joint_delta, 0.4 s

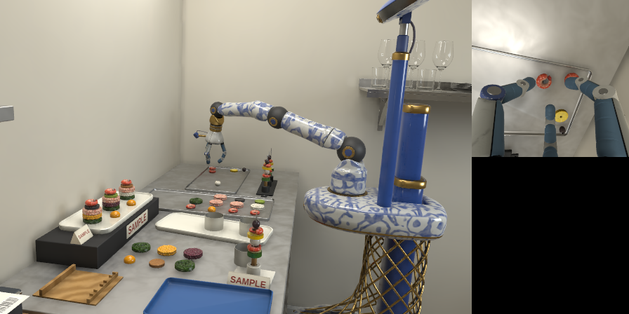R joints 16 66 -21 30 16 77 81, 687 -266 70, 10 -11 -99, -30 -95 8, 53, tips 0 -35 146, 30 17 147, -30 17 146. Torso joints 507. Base. Camera 233 1734 498, 16 -97 -20, -98 -17 4

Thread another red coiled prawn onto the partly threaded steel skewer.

R503537505508503454498499t500500500i500500500m500500500 B500500500
